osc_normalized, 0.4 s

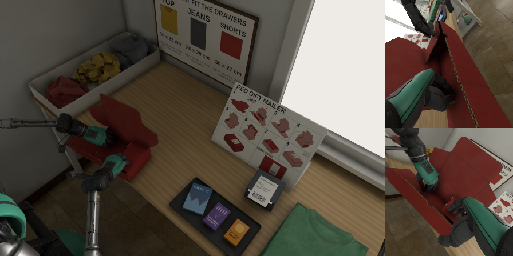R 450 -86 862, 23 18 -96, 85 44 28, 66, tips 15 7 125, 21 87 125, 4 88 125, -12 88 122, -27 88 109. L 527 97 800, 40 15 -90, -38 93 -1, 0, tips 16 -38 123, 21 -50 125, 4 -50 124, -12 -49 120, -27 -57 108. Base. Camera 171 -729 1854, 50 43 -76, 66 -75 1

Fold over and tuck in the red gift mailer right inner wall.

[0.032, -0.038, -0.009, -0.009, -0.019, 0.183, -0.65, 0.000, -0.046, 0.001, 0.000, 0.049, 0.000, -0.007, 0.053, 0.001, 0.000, 0.053, -0.001, -0.004, 0.040, -0.015, 0.000, 0.000, 0.000, 0.000, 0.000, 0.000, 1.00, 0.000, 0.000, 0.000, 0.000, 0.000, 0.000, 0.000, 0.000, 0.000, 0.000, 0.000, 0.000, 0.000, 0.000, 0.000, 0.000, 0.000, 0.000]
